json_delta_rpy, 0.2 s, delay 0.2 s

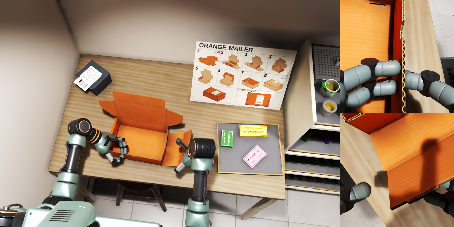R 442 -196 88, 7 26 -96, 85 -52 -8, 57, tips 0 -37 135, 12 38 136, -12 36 136. L 448 54 56, -16 -69 -71, -99 9 13, 0, tips 0 10 128, 12 -5 130, -12 -7 130. Base. Camera 41 -193 1398, 42 5 -91, 12 -99 0

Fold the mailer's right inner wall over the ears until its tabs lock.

{"right": {"position": {"x": 5.2, "y": 9.3, "z": 6.4}, "rotation": {"roll": 1.2, "pitch": -7.3, "yaw": 17.5}, "grip": 0.43}}
